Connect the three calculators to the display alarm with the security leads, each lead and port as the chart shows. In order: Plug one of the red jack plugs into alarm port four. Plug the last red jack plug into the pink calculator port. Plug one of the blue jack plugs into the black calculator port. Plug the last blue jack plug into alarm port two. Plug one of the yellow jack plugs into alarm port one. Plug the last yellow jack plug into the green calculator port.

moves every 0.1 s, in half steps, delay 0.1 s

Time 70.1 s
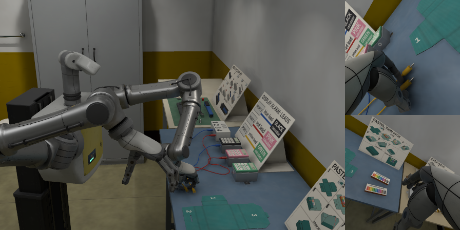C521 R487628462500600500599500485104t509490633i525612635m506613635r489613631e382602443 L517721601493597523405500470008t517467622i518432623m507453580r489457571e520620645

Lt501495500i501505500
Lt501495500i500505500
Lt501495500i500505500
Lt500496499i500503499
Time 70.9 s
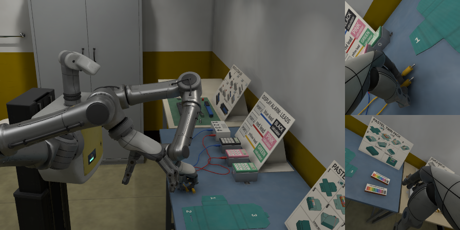C521 R487628462500600500599500485104t509490633i525612635m506613635r489613631e382602443 L517721601493597523405500470000t518460622i519438623m507453577r489456569e520620645

Lt503473486m500500497r500500497
L498498503t503473486m500500497r500500497
L499482506499498502500t503473486m500500497r500499497
L502460513499494502500t502476488i504522487m500500497r500499497
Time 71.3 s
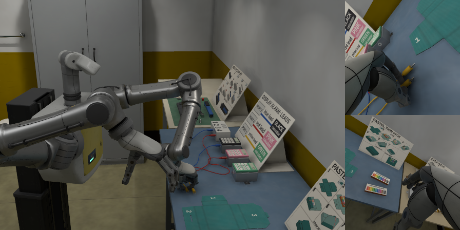C521 R487628461500600500599500485104t509490633i525612635m506613635r489613631e382602443 L517720601492597523405499469000t518459622i520438623m507453573r489456564e520619646

L508444537499486502500t502481491i503518490m500500497r500499497
L513442567498478503500t501486494i502512494m500500497r500499497
L517450590499472506500t501486494m500499497
L521464604499472506500t501484493i502515492r500499499
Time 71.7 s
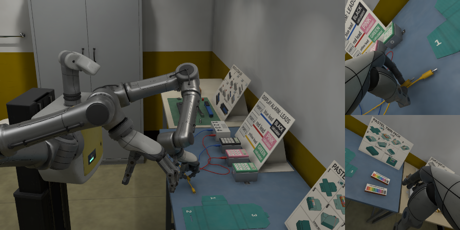C521 R487628461500600500599500485104t509490633i525612635m506613635r489613631e382602443 L519710610488597521409497459000t518459622i520438623m507453569r489455561e518612655

L522474610500472504500t502481491i503517490m500498499r500499499
L522478610498472503500t502478489i504520488
L522482610498474503500t503476488i505522487
L523484612498474503500t503473486i505524485e446488596
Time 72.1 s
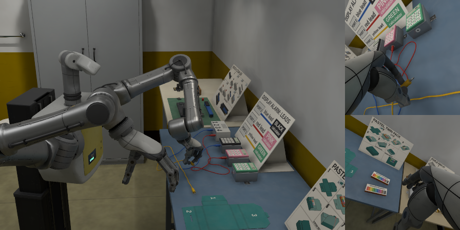C521 R487628462500600500599500485104t509490633i525612635m506613635r489613631e382602443 L524705635480597515421493440000t518459622i519438623m507451568r489454560e507607684

L522488614498474503500t503473486e443490589
L522488614498474503500t503473486
L523490612498476503500t503473486
L523492612498476503500t502476487i504522486
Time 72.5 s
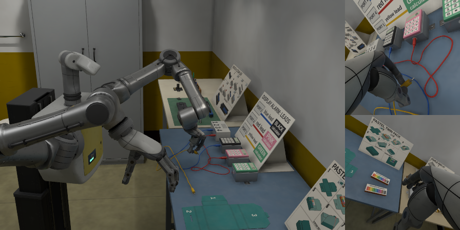C521 R487628462500600500599500485104t509490633i525612635m506613635r489613631e382602443 L528703655476597509432490428000t518459623i519438623m507451568r489454560e497606698

L522494614498476503500t502481490i503518490m500500499r500499500
L520494613497476501500t501486494i502512494m500500498r500499499
L521494611497476501500t501488495i501511495m500500499r500499500e449504544
L521494611497476501500t501488495e456506537
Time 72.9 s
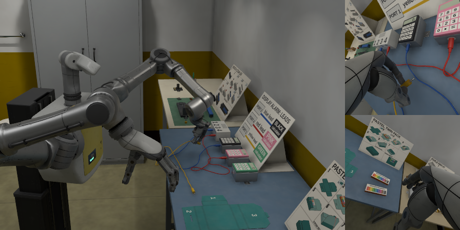C521 R487628462500600500599500485104t509490633i525612635m506613635r489613631e382602443 L533701681472596501447486416000t518459623i520438623m507451566r489453559e482608715

L521496611497476501500t501488494m500500501r500500501e462508531
L520498613497476501500t501487494e467510527
L520500613497476501500t501485493i502514493e477510519
L520500613497474501500t501485493i502513493
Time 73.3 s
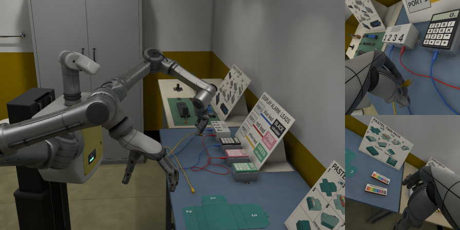C521 R487628462500600500599500485104t509490633i525612635m506613635r489613631e382602443 L538701704471596494463483409000t518459623i519438623m507451567r489453560e474609721

L519502610497474501500t501485493i503513493
L519504610497474501500t501482491i503516491
L519506610497474501500t502479490i504518490r500501500
L518508612496474500500t502477489i501521488
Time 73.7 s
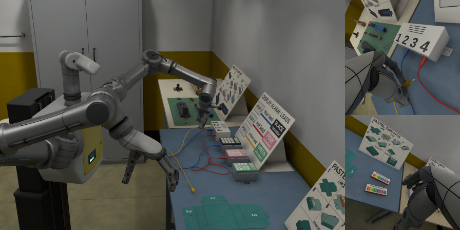C521 R487628462500600500599500485104t509490633i525612635m506613635r489613631e382602443 L542702724471595486479480404000t518458622i524438623m507451567r489453560e472612723

L517514609497474498500t503476487i501523485
L517522606497472498500t503473486i504524484
L514536595498472499500t503473486
L509548578498474499500t503473485
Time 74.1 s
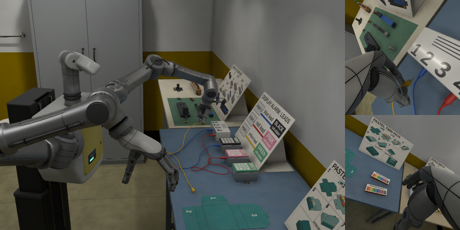C521 R487628462500600500599500485104t509490633i525612635m506613635r489613631e382602443 L545706747475594477499476403000t518459622i519438623m507451567r489454560e476618723

L502552546498482499500t503473485
L498544518499490497500t503474486
L497526501t503474486
Lt503476487i504522486
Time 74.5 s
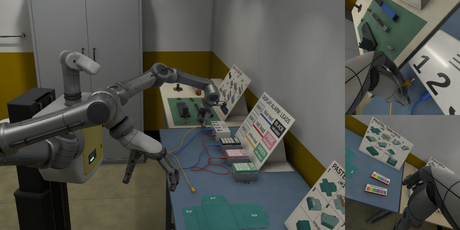C521 R487628462500600500599500485104t509490633i525612635m506613635r489613631e382602443 L546716755478594473510474404000t518459622i520438623m507451567r489454560e482628721

Lt502481491i503517490m500500499r500499499
Lt502486494i502512494
Lt501488495i502511495
Lt501488495
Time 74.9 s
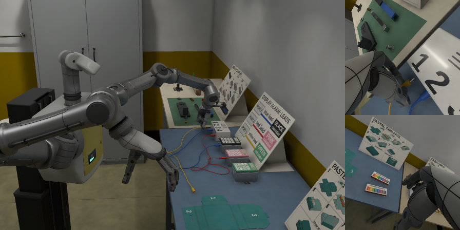C521 R487628462500600500599500485104t509490633i525612635m506613635r489613631e382602443 L546716755478594473510475404000t518459623i519438623m507451566r489453559e482628721

Lt501488494m500500501r500501501
Lt501487494
Lt501487494
Lt501487495
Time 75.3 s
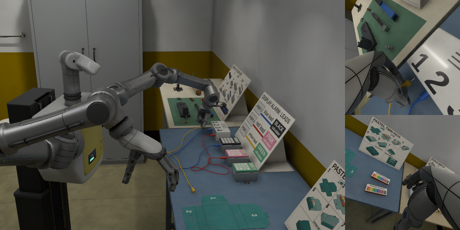C521 R487628462500600500599500485104t509490633i525612635m506613635r489613631e382602443 L546716755478594473510475404000t518459622i519438623m507451567r489454560e482628721

Lt501487495
Lt501487494
L499496497501498498500t501487494
L504494498500494496500t501487494
